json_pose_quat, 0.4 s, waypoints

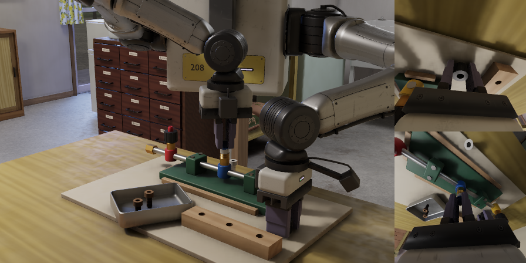R 413 70 112, 0 0 -100, -33 95 0, 10. L 560 199 24, 0 0 -100, 93 -36 0, 28. Base. Camera 1335 248 417, -93 -23 -29, -24 97 0
{"right": {"position": [0.413, 0.070, 0.112], "rotation": [0.000, 0.165, -0.986, 0.001], "gripper": 0.010}, "left": {"position": [0.560, 0.199, 0.024], "rotation": [0.002, 0.825, 0.565, 0.001], "gripper": 0.028}, "base": [0.000, 0.000, 0.000]}

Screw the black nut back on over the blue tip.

{"right": {"position": [0.413, 0.070, 0.111], "gripper": 0.022}, "left": {"gripper": 0.000}}
